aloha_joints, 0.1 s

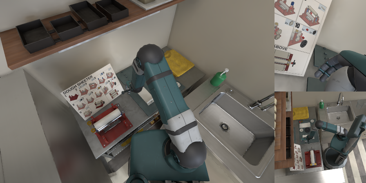R joints -26 56 111 -25 16, 537 256 133, -4 17 -99, 97 22 0, 37, tips 15 21 124, 24 73 125, 6 73 125. Torso joints 884. Base. Camera 9 174 971, 53 1 -85, 1 -100 0
[-0.448, 0.986, 1.932, -0.442, 0.281, 0.38, 0.015, 0.021, 0.124, 0.024, 0.073, 0.125, 0.006, 0.073, 0.125, 0.884, 0.000, 0.000, 0.000]

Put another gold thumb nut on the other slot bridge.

[-0.344, 1.009, 1.940, -0.470, 0.262, 0.38, 0.015, 0.021, 0.124, 0.024, 0.072, 0.125, 0.006, 0.073, 0.125, 0.884, 0.000, 0.000, 0.000]
